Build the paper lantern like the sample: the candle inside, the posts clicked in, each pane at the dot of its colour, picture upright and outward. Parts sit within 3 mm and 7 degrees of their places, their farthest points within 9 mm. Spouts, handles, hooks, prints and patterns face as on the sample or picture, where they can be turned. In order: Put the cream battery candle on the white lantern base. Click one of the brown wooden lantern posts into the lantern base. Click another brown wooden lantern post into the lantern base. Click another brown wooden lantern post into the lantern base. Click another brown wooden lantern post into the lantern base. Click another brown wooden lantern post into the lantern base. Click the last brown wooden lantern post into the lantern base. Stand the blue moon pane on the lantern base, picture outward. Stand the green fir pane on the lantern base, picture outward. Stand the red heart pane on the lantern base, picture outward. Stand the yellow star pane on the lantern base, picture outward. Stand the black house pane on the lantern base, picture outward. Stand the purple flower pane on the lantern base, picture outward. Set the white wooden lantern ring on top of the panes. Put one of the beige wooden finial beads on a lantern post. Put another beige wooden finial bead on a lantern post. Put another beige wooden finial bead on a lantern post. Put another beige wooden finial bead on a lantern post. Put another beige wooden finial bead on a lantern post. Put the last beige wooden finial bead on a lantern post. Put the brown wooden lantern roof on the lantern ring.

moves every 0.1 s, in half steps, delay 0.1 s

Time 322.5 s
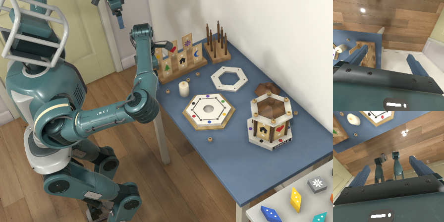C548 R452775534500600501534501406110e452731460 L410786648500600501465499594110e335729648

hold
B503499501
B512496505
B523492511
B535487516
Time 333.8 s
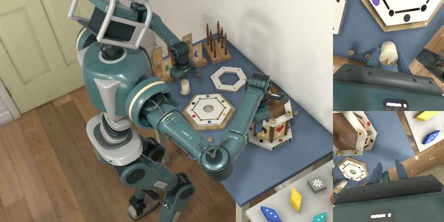C548 R544797484501600500512500401036e505759422 L481842588500600501422500438044e437775647

L552478438e566492454
L557484429500500498500e572494442
L560484427e568496436
L559484429e560496437
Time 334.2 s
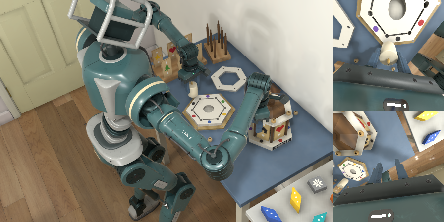C548 R545797484501600500512500401036e505759422 L493836573500600501422501438044e454773633

L555488434
L543500447
L531512464
L517522480
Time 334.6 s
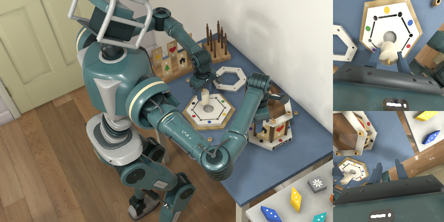C548 R545797484501600500512500401036e505759422 L503835560500600501422501438044e463774621

L507526491
L502518496
hold
hold
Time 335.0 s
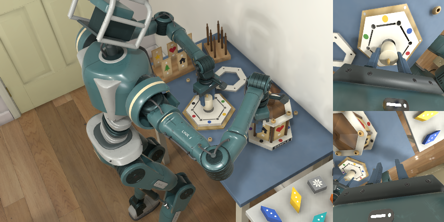C548 R544797484501600500512500401036e505759422 L505839558501600500422501438044e463776620

hold
L500502500
L502506500
L502510498
L500510498
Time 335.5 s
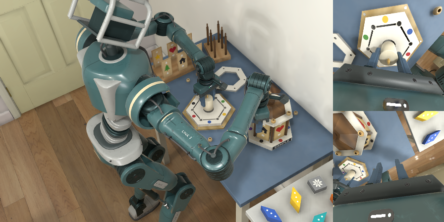C548 R544797484501600500512500401036e505759422 L505840558501600501422501438044e463776619

L500510498
L500510500
L500512500
L500512500
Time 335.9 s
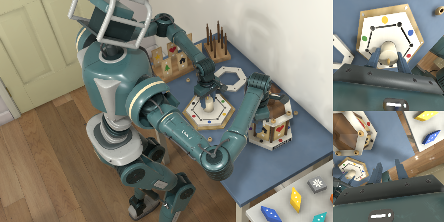C548 R544797484501600500512500401036e505759422 L505842558501600500422501438044e463778619

L500510500
L500510500
L500510500
hold
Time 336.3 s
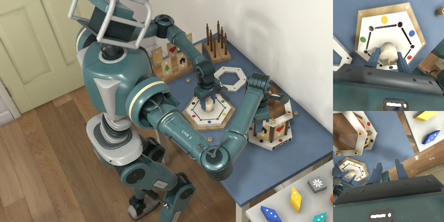C548 R544797484501600500512500401036e505759422 L505845557500600501422501438044e463779619

L500502500498500500500
hold
hold
L500502500500500500523
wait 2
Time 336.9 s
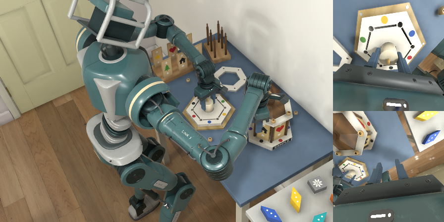C548 R544797484501600500512500401036e505759422 L505845557500600500422500438044e463779619

hold
hold
hold
hold
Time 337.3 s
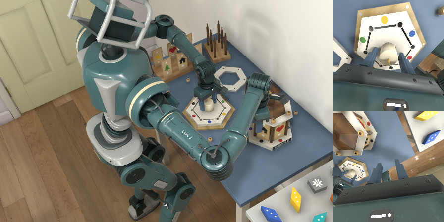C548 R544797484501600500512500401036e505759422 L505845557500600500422500438067e463779619

hold
L500492500
L500478500
L500456500
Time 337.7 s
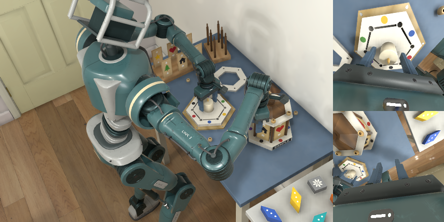C548 R544797484501600500512500401036e505759422 L505844557500600500422500438067e463779619

L500430500
L501414506
L503408521
L505416539
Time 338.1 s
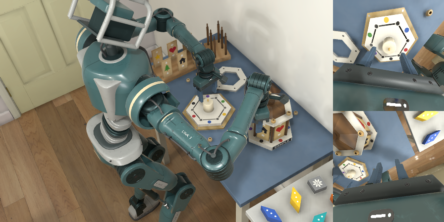C548 R544797484501600500512500401036e505759422 L506825559501600500422500438067e463769622

L510436564
L514460584
L516480599
L517490605500500500462
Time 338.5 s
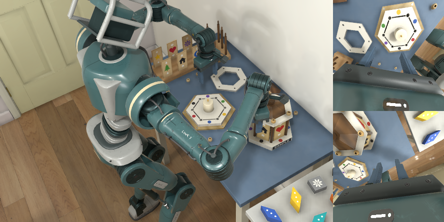C548 R544797484501600500512500401036e505759422 L508815574501600500422500438067e459764629

L517494605
L517496603
L517496603
L517494605
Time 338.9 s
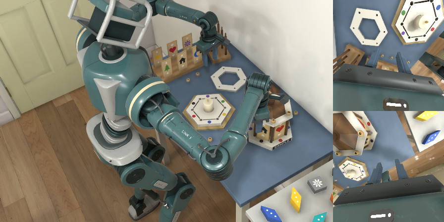C548 R544797484501600500512500401036e505759422 L512814600501600500422500438036e449762640

L517494605
L517496603
L517496603
L516496601
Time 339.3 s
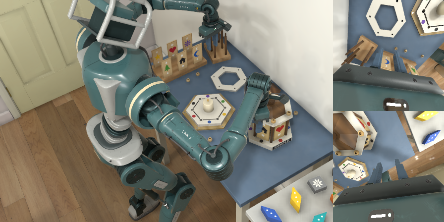C548 R544797484501600500512500401036e505759422 L516812623500600500422500438029e444762644

L514496595
L513496576
L509496554
L506498531
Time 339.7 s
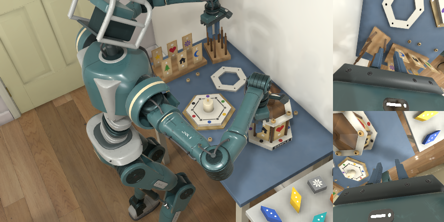C548 R544797484501600500512500401036e505759422 L519812640500600500422500438029e444761644

hold
L502500502
hold
hold
L500512498
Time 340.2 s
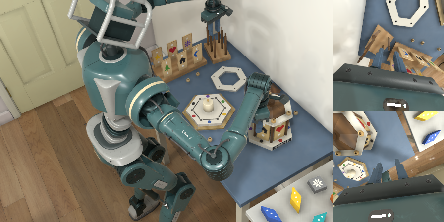C548 R544797484501600500512500401036e505759422 L519812642500600500422500438029e444761644

L500526498
L498546498
L498560500
L500562502
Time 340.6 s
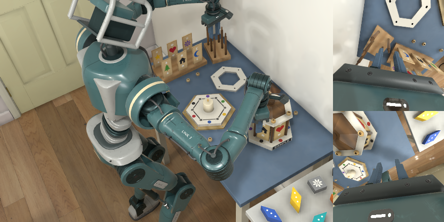C548 R544797484501600500512500401036e505759422 L519817641500600500422500438029e444763644

L500558500
L500546500
L500530500
L500516498
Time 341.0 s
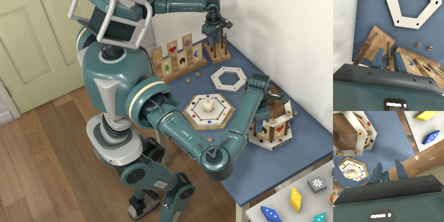C548 R544797484501600500512500401036e505759422 L519830642500600500422500438029e444770643

hold
hold
L500498500502500498471
hold
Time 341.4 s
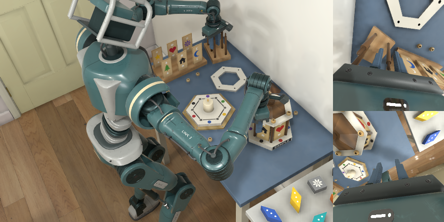C548 R544797484501600500512500401036e505759422 L519832641501600500422501438029e444770643

L500500502500500500500
L500500502
hold
hold
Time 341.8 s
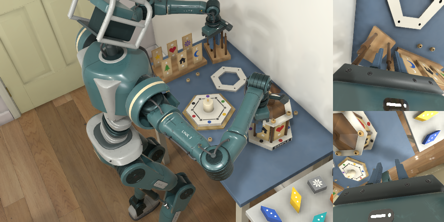C548 R544797484501600500512500401036e505759422 L519832642501600501422501438029e444770643

hold
hold
hold
hold
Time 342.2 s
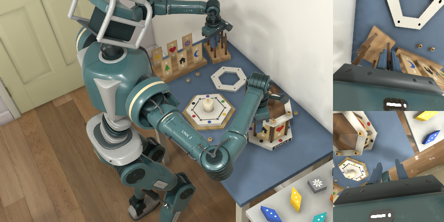C548 R544797484501600500512500401036e505759422 L519831642501600501422501438010e444770643

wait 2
L500482500
L500464498
L497450490
L495446477
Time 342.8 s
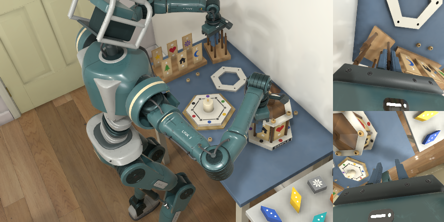C548 R544797484501600500512500401036e505759422 L519828641501600501422501438010e444768643

L490454450
L483468423
L477476406
L476478400
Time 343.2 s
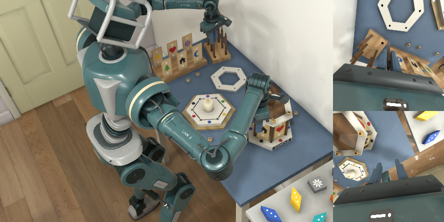C548 R544797484501600500512500401036e505759422 L517818631501600501422502438010e443764645

L476480398
L476480398
L477480396
L476480398
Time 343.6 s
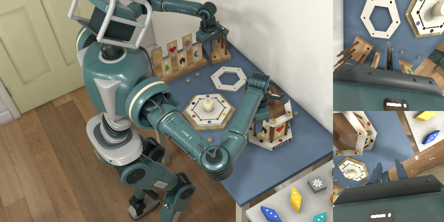C548 R544797484501600500512500401036e505759422 L511813606501600501422502438010e446762642

L476478398
L477478396
L477480396
L476480398
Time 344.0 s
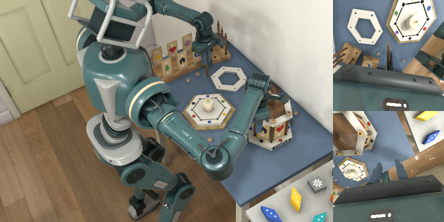C548 R544797484501600500512500401036e505759422 L506808583501600501422501438010e454760635

L476480398
L478482399
L478492399
L478508403
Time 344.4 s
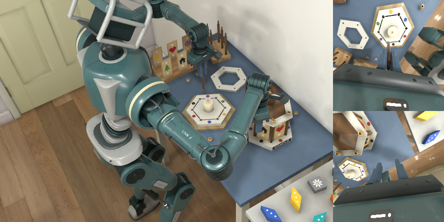C548 R544797484501600500512500401036e505759422 L500804560501600501422501438010e463758623

L480536417
L486560436
L491576461
L495580479498500500500
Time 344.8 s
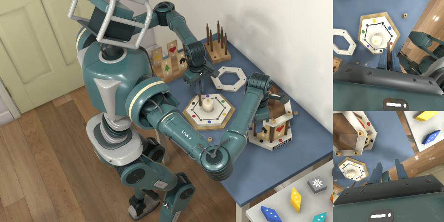C548 R544797484501600500512500401036e505759422 L496813543501600500422501438010e469763613

L499564494
L500542498
L500520500
L500506500
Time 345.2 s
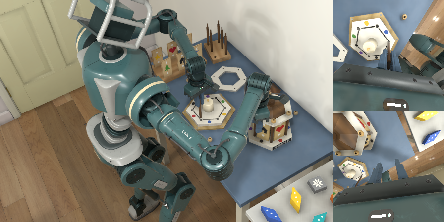C548 R544797484501600500512500401036e505759422 L496826542501600500422500438010e469769612

hold
hold
L500502500
L500506500
L500510502500500502500
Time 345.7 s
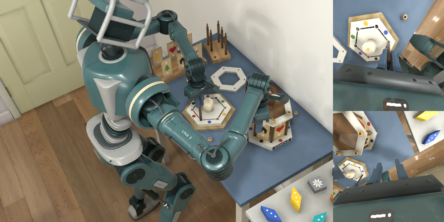C548 R544797484501600500512500401036e505759422 L496826542501600500422501438010e468769612

L500512502
L500512500
L500512500
L500512500
